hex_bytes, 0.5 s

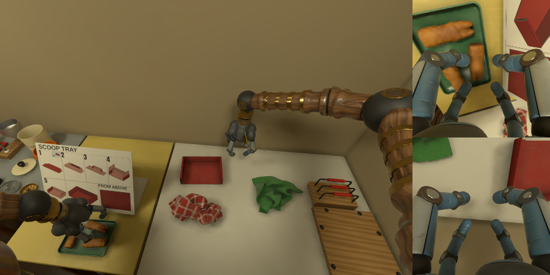R 161 727 624, 0 100 0, -71 0 71, 63, tips 0 -41 179, 41 0 179, 0 42 179, -40 0 178. L -460 789 292, 6 98 20, -51 -14 85, 61, tips 0 40 179, 40 0 179, 0 -41 179, -41 0 179. Base. Camera 864, 0 72 69, 100 0 0

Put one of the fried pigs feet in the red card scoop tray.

800800800800800800ADB8008008008008008008008008008008008008207D39078097FB81DB658007D87FD7B58077EA8068337ED8348007F4800800800
